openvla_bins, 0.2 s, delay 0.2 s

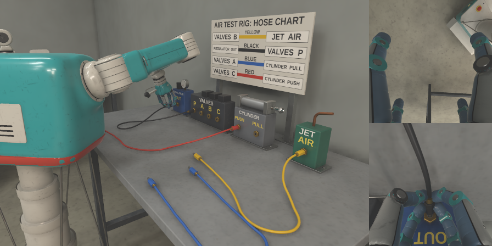R -76 -89 1337, 30 82 49, 18 -55 82, 12, tips 0 -12 121, 9 0 122, 0 14 122, -17 0 122. L -764 -158 1192, 1 95 31, 99 3 -12, 126, tips 0 73 123, 73 0 123, 0 -73 123, -73 0 123. Base. Camera 385, -1 -95 -31

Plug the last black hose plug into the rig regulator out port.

135 126 132 128 128 128 0 128 131 125 126 128 123 128 125 123 131 128 123 128 128 128 128 128 128 255 128 128 128 128 128 128 128 128 128 128 128 128 128 128 128
